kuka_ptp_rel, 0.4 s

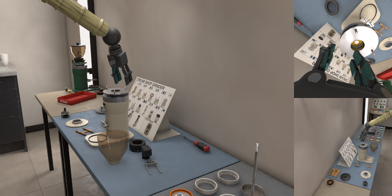R joints 144 -11 6 88 25 -40 -48, 867 -3 324, 26 23 -94, -68 74 0, 54. Torso joints 605. Base. Camera 588 -1311 594, 28 92 -27, 95 -30 -1

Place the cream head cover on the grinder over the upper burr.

PTP_REL {A1 1.65, A2 0.02, A3 -0.09, A4 -0.98, A5 -0.63, A6 -2.53, A7 1.07}
